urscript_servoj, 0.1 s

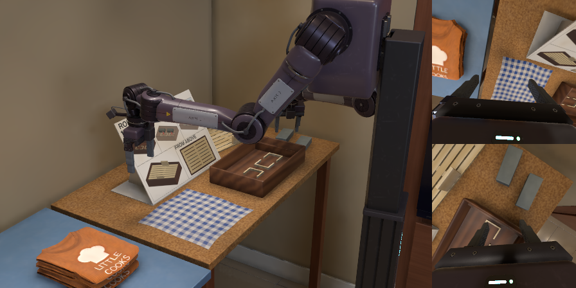R joints -19 -5 27 107 15 -75 22, 323 -436 119, 11 -22 -97, -89 -45 0, 67. L joints 32 -1 6 66 -30 -99 25, 599 213 221, 0 0 -100, 0 -100 0, 110. Torso joints 945. Base. Camera -228 1627 1002, 35 -84 -41, -93 -38 0
servoj([-0.3330, -0.0819, 0.4693, 1.8604, 0.2632, -1.3154, 0.3843]) # right
rq_move(99) # right
servoj([0.5529, -0.0234, 0.1072, 1.1581, -0.5177, -1.7252, 0.4335]) # left
rq_move(0) # left
set_torso([0.945])
set_base([0.000, 0.000, 0.0000])

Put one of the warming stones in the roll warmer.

servoj([-0.2258, -0.0977, 0.6303, 1.7829, 0.2433, -1.3894, 0.3741]) # right
set_base([0.000, 0.000, 0.0002])
